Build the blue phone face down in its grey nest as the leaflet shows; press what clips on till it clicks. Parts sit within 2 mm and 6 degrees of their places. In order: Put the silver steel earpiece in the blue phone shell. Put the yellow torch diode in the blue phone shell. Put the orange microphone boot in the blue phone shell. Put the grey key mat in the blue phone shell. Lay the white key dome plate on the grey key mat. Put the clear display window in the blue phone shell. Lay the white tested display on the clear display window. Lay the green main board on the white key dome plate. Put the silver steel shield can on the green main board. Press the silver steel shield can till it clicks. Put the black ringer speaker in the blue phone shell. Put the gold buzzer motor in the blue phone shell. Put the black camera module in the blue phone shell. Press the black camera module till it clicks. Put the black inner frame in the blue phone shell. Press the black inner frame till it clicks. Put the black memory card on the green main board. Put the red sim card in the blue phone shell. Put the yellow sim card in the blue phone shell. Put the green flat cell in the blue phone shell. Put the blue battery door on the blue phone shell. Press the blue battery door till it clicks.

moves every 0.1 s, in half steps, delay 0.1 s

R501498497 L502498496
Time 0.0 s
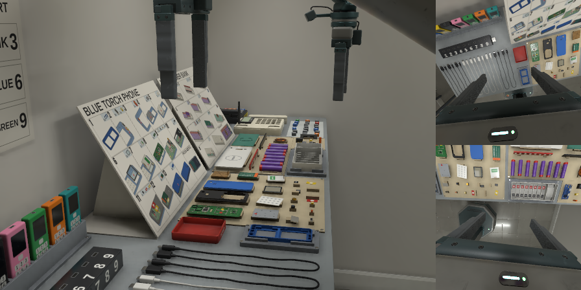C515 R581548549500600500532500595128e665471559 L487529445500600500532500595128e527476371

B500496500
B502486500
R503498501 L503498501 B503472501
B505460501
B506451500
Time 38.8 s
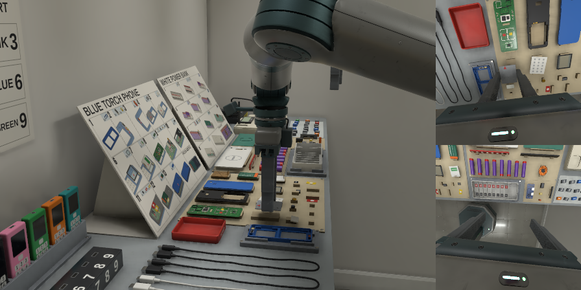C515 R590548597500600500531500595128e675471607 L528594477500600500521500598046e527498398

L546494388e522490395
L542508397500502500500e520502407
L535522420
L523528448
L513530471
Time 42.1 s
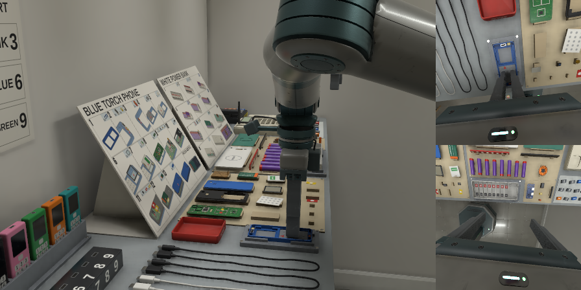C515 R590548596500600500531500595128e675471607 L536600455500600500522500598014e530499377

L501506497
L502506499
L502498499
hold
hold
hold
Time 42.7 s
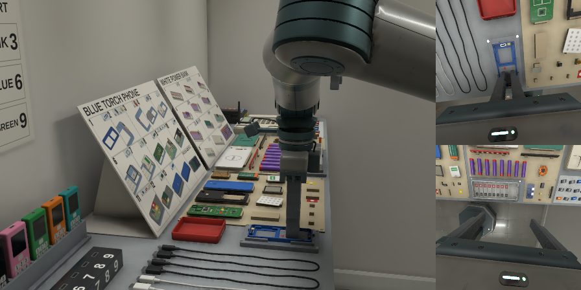C515 R590548596500600500531500595128e675471607 L536601455500600500522500598014e530500377

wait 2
L501496497
L501490497
L501480497
L501472502
L500466523500502500500
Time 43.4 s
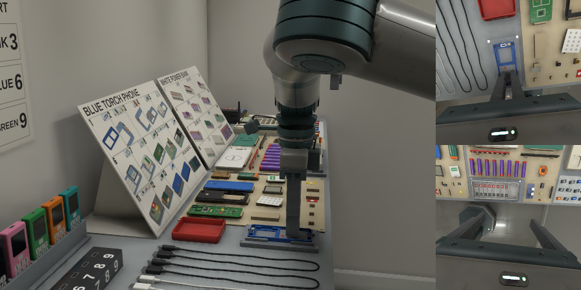C515 R590548597500600500531500595128e675471607 L536599455500600500522500598014e530499377

L494462550500506500540
L492468586500510500540e486480584
L486476612500512500540e482484609
L484484632500512500511
L483492639500514500500
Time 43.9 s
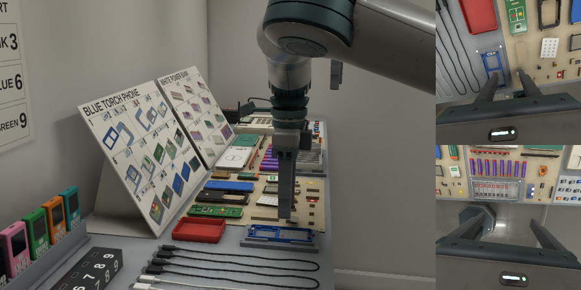C515 R590548596500600500531500595128e675471607 L534593469500600499527501596061e529495388

L484500641503514501500
L486510635503514501500e492522630
L487520614503512501500
L490528587503510501500
L493528552
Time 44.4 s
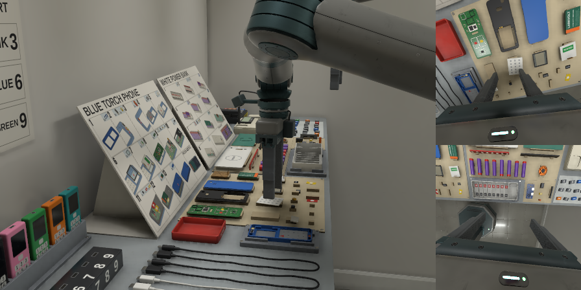C515 R590548597500600500531500595128e675471607 L531594497501600499536501593060e527498415

L497526523
L499516505
L500508500501500502500
hold
hold
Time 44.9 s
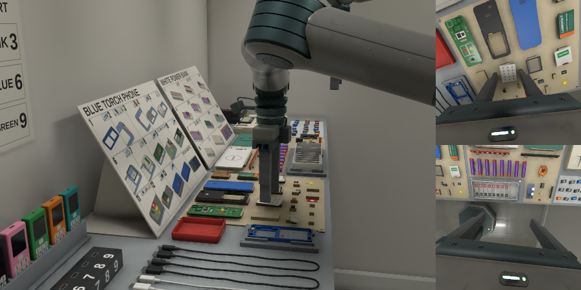C515 R590548596500600500531500595128e675471607 L530599501500600500538500593060e526502421

hold
hold
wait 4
L502504496
L502510496
L502514496
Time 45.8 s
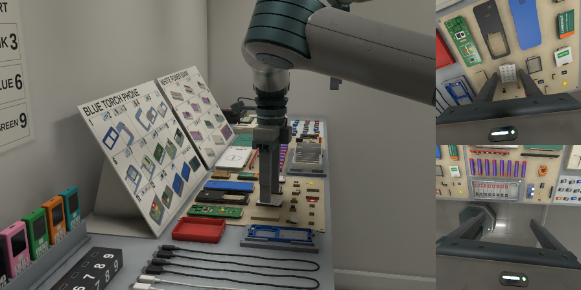C515 R590548597500600500531500595128e675471607 L530599501500600500537500593060e526502421

L502512496500502500491
L502510496
hold
L502502499
L502500499
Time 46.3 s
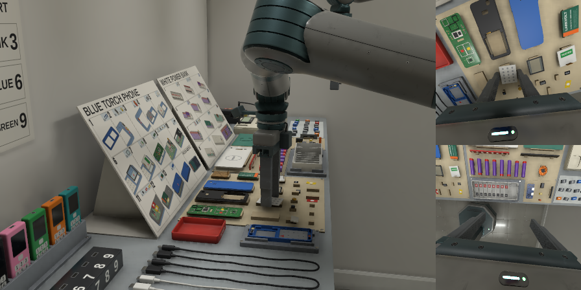C515 R590548597500600500531500595128e675471607 L531602501500600500538500592051e526504422

L502500499500500500492
hold
L501498497
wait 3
L501494497
L501490497
L501480497
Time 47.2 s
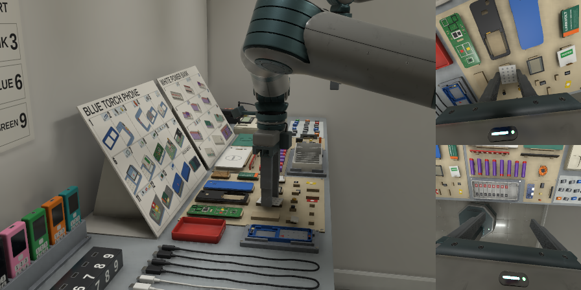C515 R590548597500600500531500595128e675471607 L531602501500600500538500592045e526504422

L501472495
L506464474500496500500
L508462447500492500500e505468449
L513464411500490500500e505466416
L516470384500488500500e507468392
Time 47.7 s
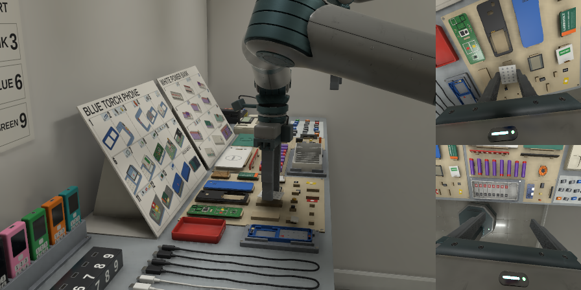C515 R590548597500600500531500595128e675471607 L531596498500600500537500593045e526500418

L520480366500486500500e509478375
L520488359500486500500e512488368
L519496357500486500500e517494365
L519506362499486498500e520504371
L517516382499488498500e519510390
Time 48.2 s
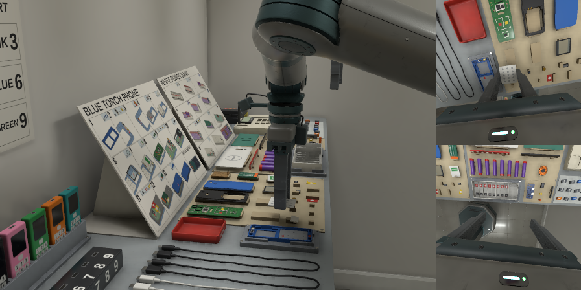C515 R590548596500600500531500595128e675471607 L534592473499600500528500596045e528495393

L516526408499490498500
L511528443
L506528471
L503522489
L502514496
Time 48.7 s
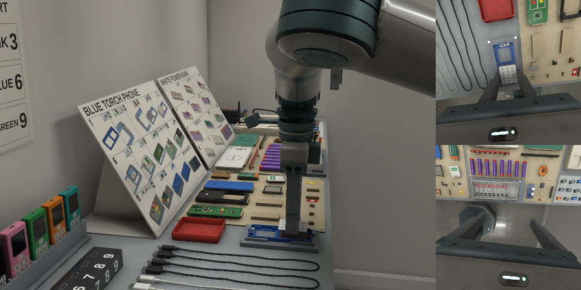C515 R590548596500600500531500595128e675471607 L536597455500600501522500598045e531498376

L501508497
hold
hold
hold
L502498499
hold
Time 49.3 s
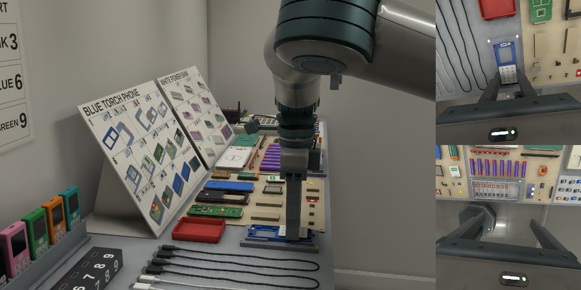C515 R590548596500600500531500595128e675471607 L536599455500600500522500598045e530500376

hold
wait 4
L501498497500500500505
hold
hold
hold
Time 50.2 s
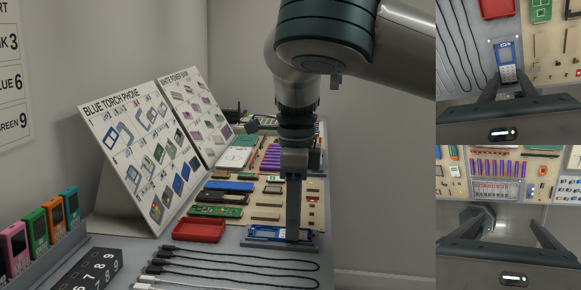C515 R590548596500600500531500595128e675471607 L536599455500600500522500598050e530499376

L502500499500500500463
hold
hold
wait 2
L501504497
L501506497
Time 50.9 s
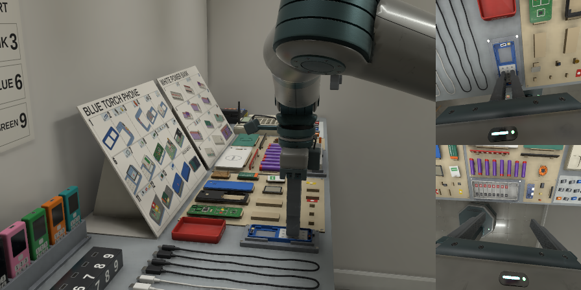C515 R590548596500600500531500595128e675471607 L536599455500600500522500598013e530500377

L501508497
L502506499
L502506499
L502498499
hold
hold
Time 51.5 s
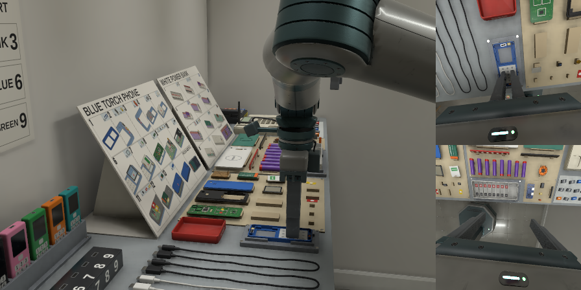C515 R590548596500600500531500595128e675471607 L536600455500600500522500598013e530500377

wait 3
L501494497
L501490497
L501482497
L501474502
L501468522
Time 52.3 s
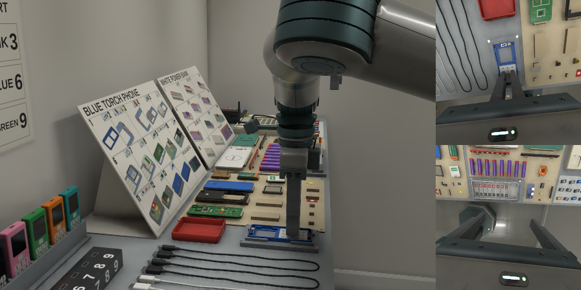C515 R590548596500600500531500595128e675471607 L536599455500600500522500598013e530500376

L499466547501500502540
L499470579500500500540e487478581
L498476605500500500531e484482608
L498484624e484488627
L499490630
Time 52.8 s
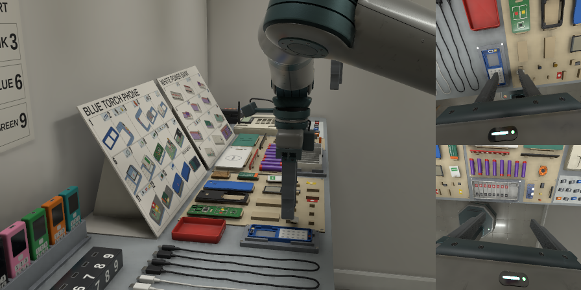C515 R590548596500600500531500595128e675471607 L536593469500600500522500598056e529496387

L498494633
L498496633
L498500633e501512629
L498504633
L497508631
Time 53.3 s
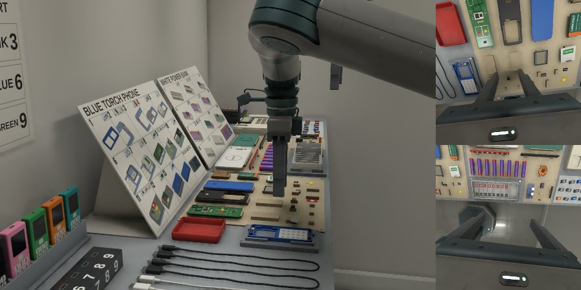C515 R590548597500600500531500595128e675471607 L535592496501600499522501598056e527496414

L497512627
L498518605
L499524579
L499526547
L499524522
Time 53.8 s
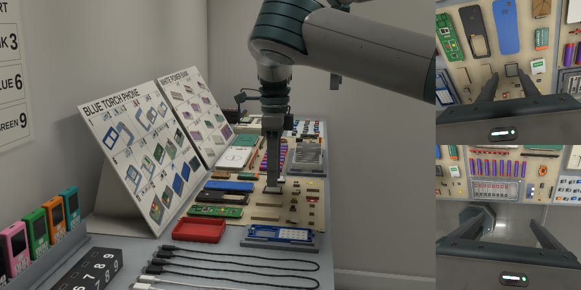C515 R590548597500600500531500595128e675471607 L535595517501600499522501598056e530502436

hold
L500508500
L502502499
hold
hold
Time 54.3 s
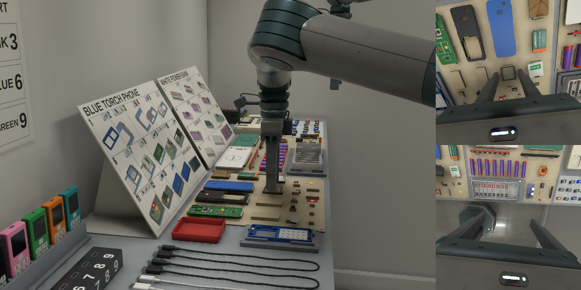C515 R590548597500600500531500595128e675471607 L534599521500600500522500598056e530505439

hold
L501504497
L502510496
L502512496
L503512498500500500492
L502510499
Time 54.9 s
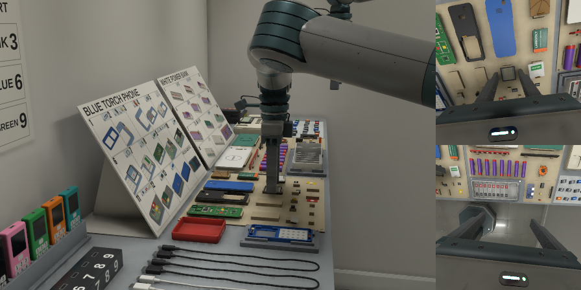C515 R590548597500600500531500595128e675471607 L534600520500600500522500598056e529505440

hold
hold
L501500497
L501500497500500500492e503496505
Le503496505
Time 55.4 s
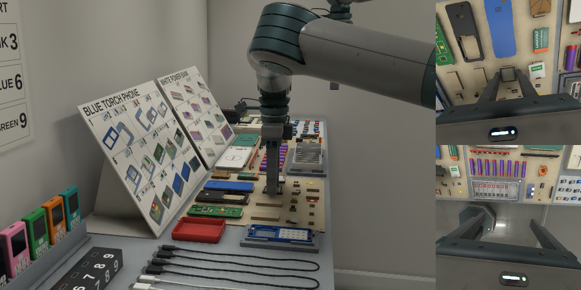C515 R590548597500600500531500595128e675471607 L534602521500600500522500598041e529506440

hold
hold
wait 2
L501494497
L501490497
L502480499
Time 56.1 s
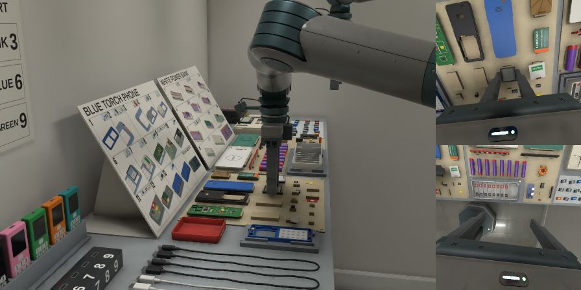C515 R590548597500600500531500595128e675471607 L534602520500600500522500598042e530505440

L501472495
L499466478
L494464453
L488466419
L482472393
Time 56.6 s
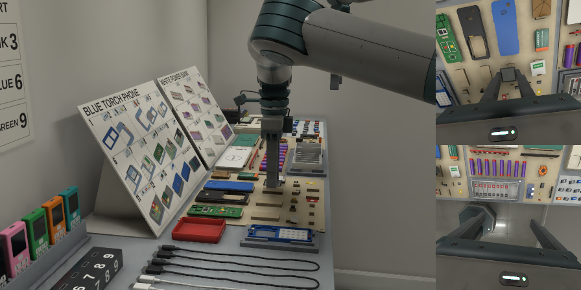C515 R590548597500600500531500595128e675471607 L534596517500600500522500598042e530502437

L480480378e485478386
L479484371e489482381
L479490369e494486381
L479492369
L479496369
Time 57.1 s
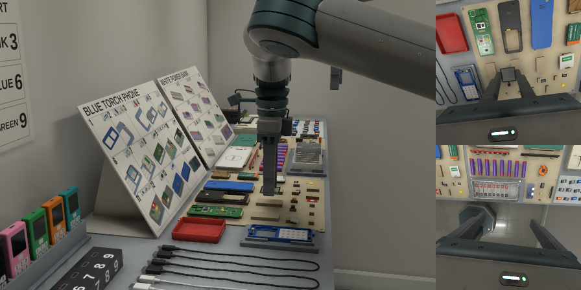C515 R590548596500600500531500595128e675471607 L529593492500600500522500598042e527498414

L479500369
L479504371e511508378
L479510376e515510383
L483516394e515514406
L488522419e510518429
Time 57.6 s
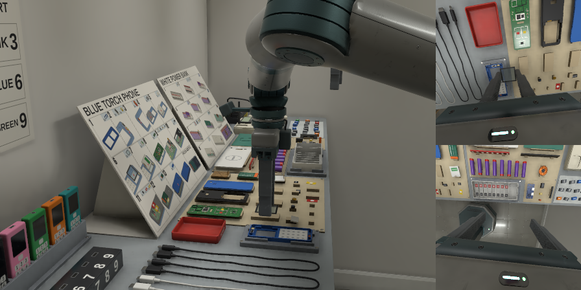C515 R590548596500600500531500595128e675471607 L524593466500600501522499598042e528498387

L494526450
L498526476
L499522491
L500514496
L501506497
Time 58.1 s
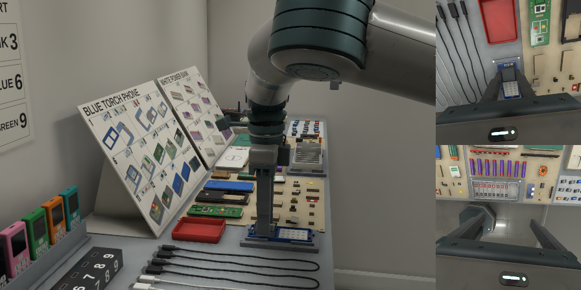C515 R590548597500600500531500595128e675471607 L523599458500600500522500598042e529502378

hold
hold
hold
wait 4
L502500499501500502504
hold
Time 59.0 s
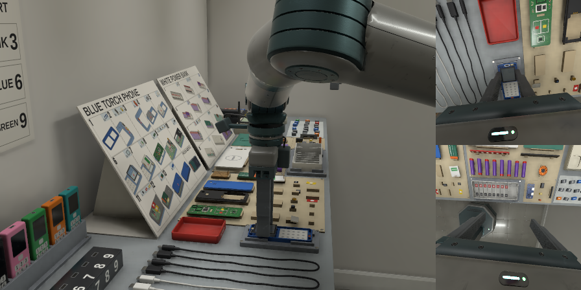C515 R590548596500600500531500595128e675471607 L523599458500600500522500598042e529502378

hold
L501498497
hold
L501498497500500500468
hold
L502498499
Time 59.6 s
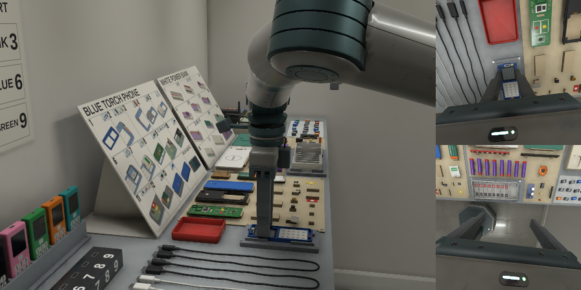C515 R590548596500600500531500595128e675471607 L523599458500600500522500598025e529502378

hold
L502500499
L502504499
L502508499
L501510497
L502510496
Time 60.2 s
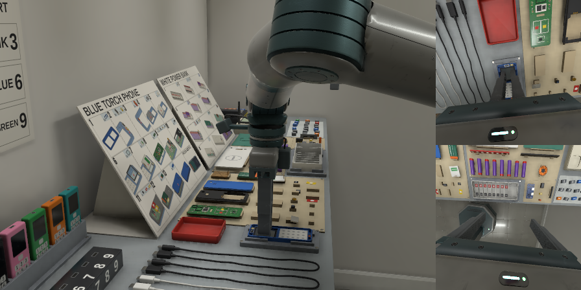C515 R590548596500600500531500595128e675471607 L523600458500600500522500598014e529502379

L502498499
hold
hold
L501498497
hold
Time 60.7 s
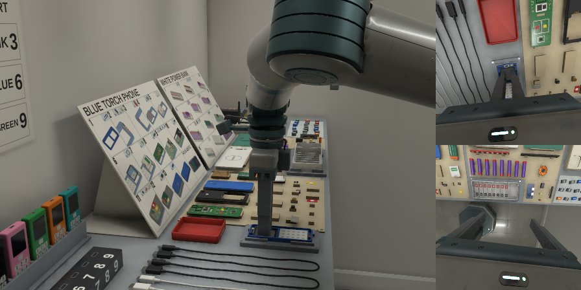C515 R590548597500600500531500595128e675471607 L523600458500600500522500598014e529503379

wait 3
L503500498
L503502501
L504502502
L502502503
L498502501500498500500
L497502499
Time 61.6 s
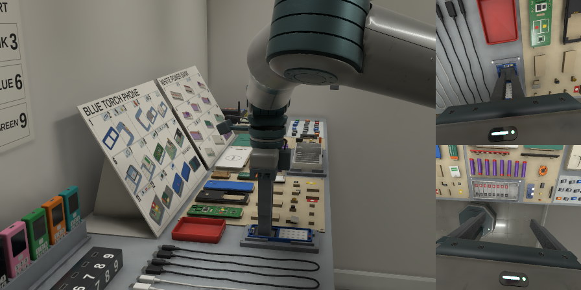C515 R590548596500600500531500595128e675471607 L523600458500600500522500598013e529503379

L496500498500502500500
L497500495
L498500492
L501500490500500500500
L504500491500496500500
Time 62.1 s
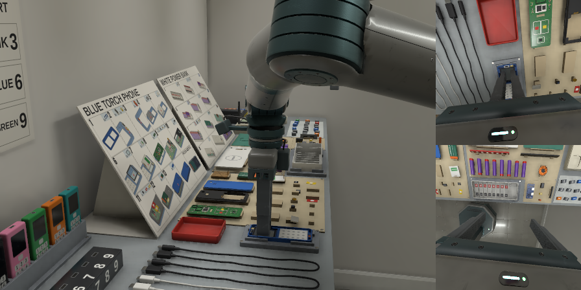C515 R590548597500600500531500595128e675471607 L523600458500600500522500597014e529503379

L506502494
L507500496500500500500
L508500498500504500500
L507500500
L505500501
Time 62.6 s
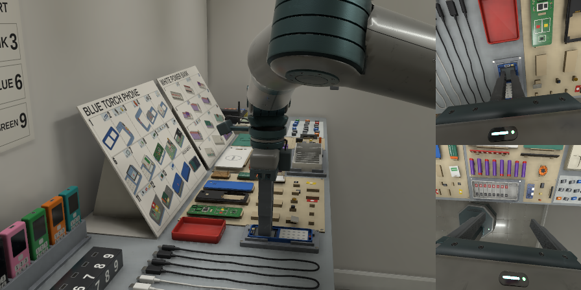C515 R590548597500600500531500595128e675471607 L523600458499600500522500598013e529503378

L505500504500496500500
L502500503
L498500504500498500500
hold
L496502498
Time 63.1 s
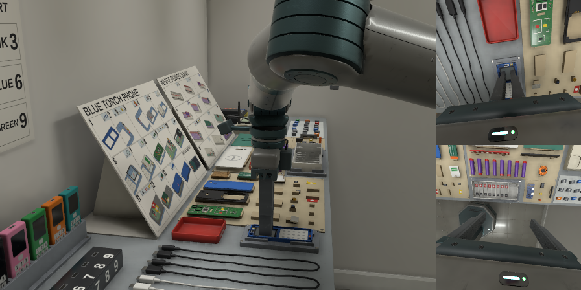C515 R590548596500600500531500595128e675471607 L523600458499600500521500598013e529503379

hold
L500500496
L500500496
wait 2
L501496497
L501492497
L501484497
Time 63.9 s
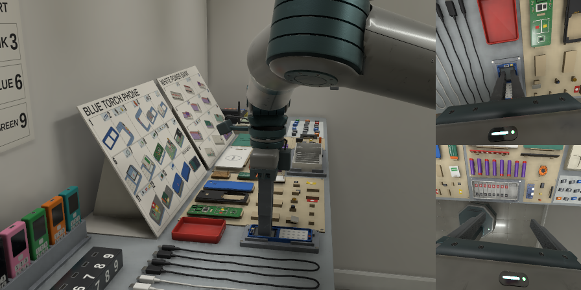C515 R590548597500600500531500595128e675471607 L523600458500600500521500598014e529503378

L501478497
L501478497
L499480498500502500540
L493480500500500500540
L487480501500500500540
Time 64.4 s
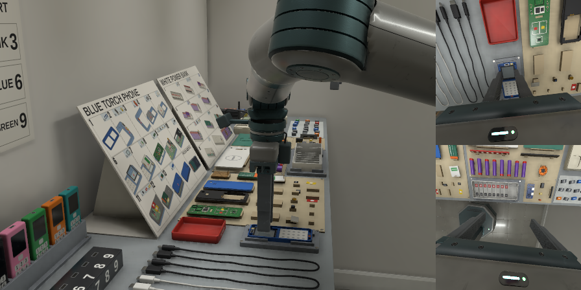C515 R590548596500600500531500595128e675471607 L523597458500600500522500598049e529502378

L489484502500500500521
hold
hold
hold
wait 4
L509510495500500500460
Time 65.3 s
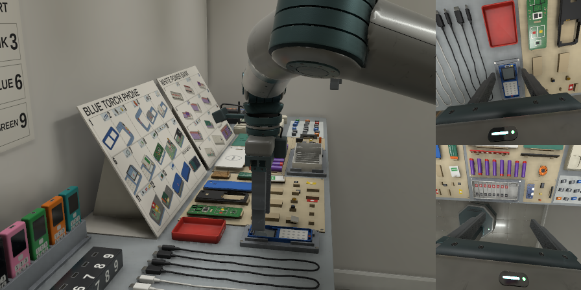C515 R590548596500600500531500595128e675471607 L521594459500600500522500598074e529501378

L515520494500500500460
L515520494502500499460
L510512497502500499480
hold
hold
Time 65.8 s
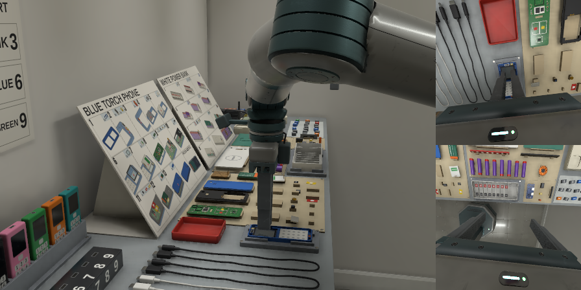C515 R590548597500600500531500595128e675471607 L523597458500600500522500598014e529502377

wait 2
L501502497
L501506497
L501510497
L501512497
L502512499
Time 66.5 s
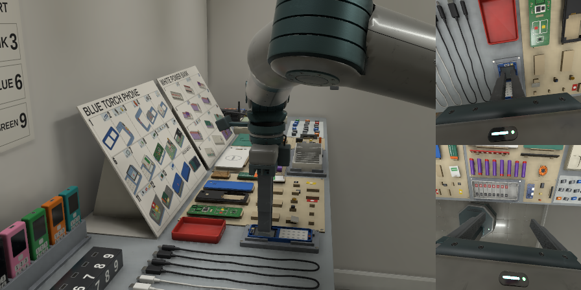C515 R590548596500600500531500595128e675471607 L523598458500600500522500598014e529503377

L502510499
L502508499
L502506499
L502498499
hold
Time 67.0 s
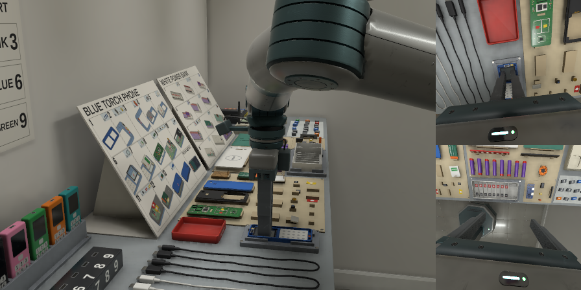C515 R591548596500600500531500595128e675471607 L523600458500600500522500598014e528504378

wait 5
L501500497
hold
L503502498
hold
L505502497
L507502496
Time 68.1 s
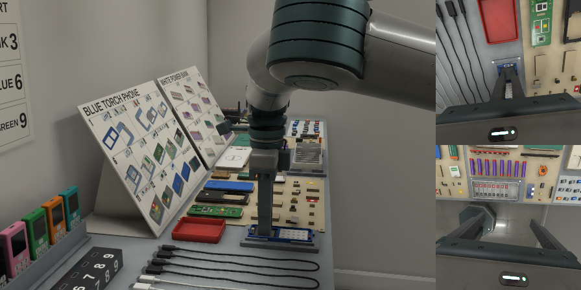C515 R590548596500600500531500595128e675471607 L523600458500600500522500598014e528504378

L507502496
L507500496
hold
L503500498
hold
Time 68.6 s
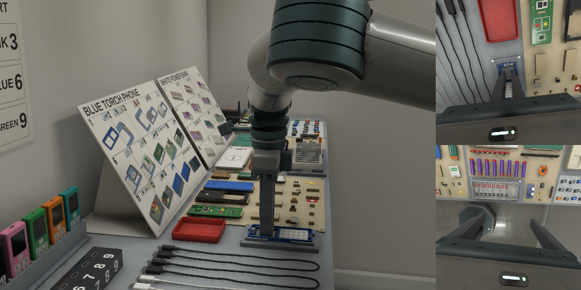C515 R590548596500600500531500595128e675471607 L524601458500600500522500598014e529504377

L502500499
L502500499
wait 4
L502500499
L503502501
L502502503
L499502503500498500500
L497502499
L496502498500500500500
